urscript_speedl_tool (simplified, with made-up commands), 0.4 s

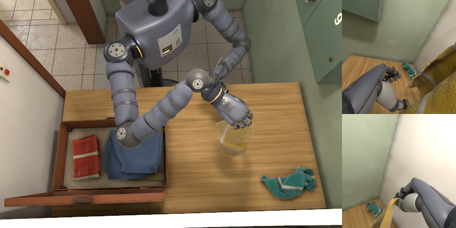R 239 845 304, 55 84 -6, 54 -41 -74, 0, tips 14 45 124, 22 53 126, 3 50 126, -12 47 122, -28 49 109. L 285 1166 404, 11 56 -82, -99 0 -13, 60, tips 15 -9 124, 21 -84 126, 4 -84 126, -13 -85 122, -28 -87 109. Base. Camera 1402, -2 94 35, 100 2 0

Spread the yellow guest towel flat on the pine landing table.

right: speedl(in_tool([0.000, 0.000, 0.000, 0.00, 0.00, 0.00]), a=5)
right: rq_move(255)
right: set_thumb([0.000, 0.000, 0.000])
right: set_index([0.000, 0.000, 0.000])
right: set_middle([0.000, 0.000, 0.000])
right: set_ring([0.000, 0.000, 0.000])
right: set_little([0.000, 0.000, 0.000])
left: speedl(in_tool([-0.005, 0.005, 0.034, 0.05, 0.00, -0.03]), a=5)
left: rq_move(95)
left: set_thumb([0.000, 0.000, 0.000])
left: set_index([0.000, 0.000, 0.000])
left: set_middle([0.000, 0.000, 0.000])
left: set_ring([0.000, 0.000, 0.000])
left: set_little([0.000, 0.000, 0.000])
set_base([0.000, 0.000, 0.000])
